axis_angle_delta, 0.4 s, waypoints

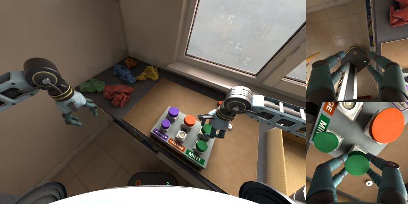R 336 -271 111, 0 0 -100, 100 0 0, 35, tips 19 -25 130, 19 26 130, -19 26 130, -19 -27 130. L 363 296 193, 1 0 -100, 68 -73 1, 51, tips 19 34 131, 19 -34 131, -19 -34 131, -19 34 131. Base. Head 0 51. Camera 127 1 581, 63 0 -78, 0 -100 0

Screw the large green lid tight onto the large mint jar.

right position: 0.0 0.0 0.0; rotation: 0.00 0.00 -1.00 31.0; gripper: 2.1; thumb: -0.1 2.0 -0.6; index: 0.2 -3.4 -1.5; middle: 0.2 -3.3 -1.4; ring: 0.2 3.4 -1.4
left position: 0.1 0.0 0.0; rotation: 0.12 0.11 -0.99 0.9; gripper: 5.1; thumb: 0.1 0.1 -0.1; index: 0.0 0.0 -0.1; middle: 0.0 0.0 0.0; ring: 0.0 0.0 0.0
base: 0.0 0.1 0.0
